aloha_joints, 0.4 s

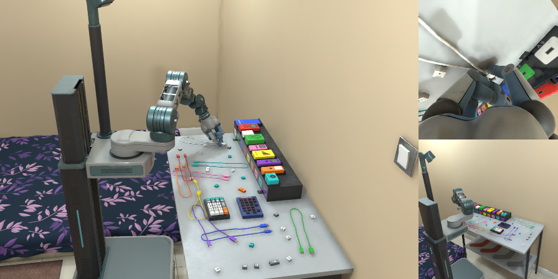R joints 8 -84 63 76 40 36 68, 514 362 23, 50 -16 -85, 81 -26 52, 0, tips 0 21 128, 14 0 160, 0 -19 96, -16 0 162. Torso joints 586. Base. Camera 322 -1707 1115, 6 89 -46, 100 -6 2
[0.146, -1.464, 1.100, 1.325, 0.697, 0.620, 1.179, 0.00, 0.000, 0.021, 0.128, 0.014, 0.000, 0.160, 0.000, -0.019, 0.096, -0.016, 0.000, 0.162, 0.586, 0.000, 0.000, 0.000]

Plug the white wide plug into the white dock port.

[0.147, -1.464, 1.076, 1.333, 0.704, 0.632, 1.167, 0.00, 0.000, 0.027, 0.122, -0.005, 0.000, 0.150, 0.000, -0.023, 0.098, -0.001, 0.000, 0.155, 0.586, 0.000, 0.000, 0.000]
